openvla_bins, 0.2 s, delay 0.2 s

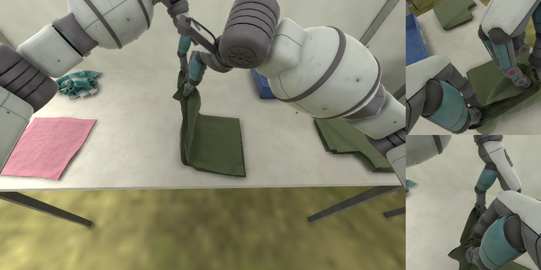R -46 -140 486, -46 55 70, -1 -78 62, 0, tips 20 47 152, 25 69 154, 9 56 79. L -51 -217 575, -30 72 62, -95 -23 -18, 0, tips 23 -53 152, 29 -70 154, 6 -67 153. Base. Head 0 52. Camera 536, 0 -62 -78

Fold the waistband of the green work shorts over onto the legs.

128 128 128 128 127 128 0 128 128 128 128 128 128 128 128 128 128 128 128 128 128 128 0 128 128 128 128 128 128 128 128 128 128 128 128 128 128
